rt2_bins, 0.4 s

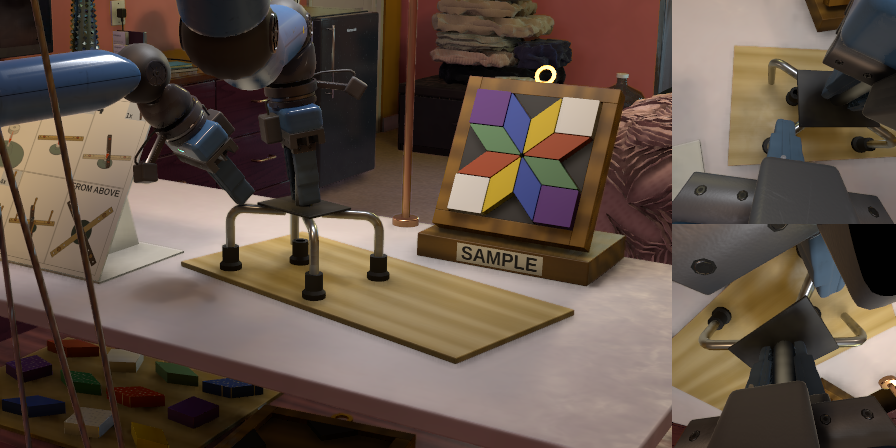R 574 -36 124, 10 -10 -99, 66 75 -1, 25. L 545 49 119, 58 -28 -76, -43 -90 1, 0. Base. Camera -684 -808 478, 84 48 -26, 50 -86 2

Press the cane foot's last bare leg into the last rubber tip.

0 127 128 128 128 128 128 254 128 128 135 128 128 128 254 128 128 128
